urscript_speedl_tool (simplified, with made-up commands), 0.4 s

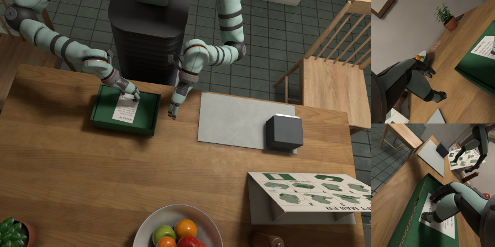R -103 895 434, 0 100 0, 92 0 -38, 36, tips 13 15 105, 18 63 105, 4 63 105. L 63 818 357, -6 98 -16, 30 17 94, 50, tips 13 -8 104, 17 -71 105, 3 -70 105. Base. Camera 977, 12 93 34, 99 -12 0

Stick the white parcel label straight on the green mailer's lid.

right: speedl(in_tool([-0.003, -0.001, -0.067, 0.00, 0.00, 0.01]), a=5)
right: rq_move(134)
right: set_thumb([0.001, -0.005, -0.001])
right: set_index([0.000, 0.008, 0.000])
right: set_middle([0.000, 0.007, 0.000])
left: speedl(in_tool([0.000, -0.003, 0.002, 0.00, 0.00, 0.00]), a=5)
left: rq_move(96)
left: set_thumb([0.000, 0.000, 0.000])
left: set_index([0.000, 0.000, 0.000])
left: set_middle([0.000, 0.000, 0.000])
set_base([0.000, 0.000, 0.000])
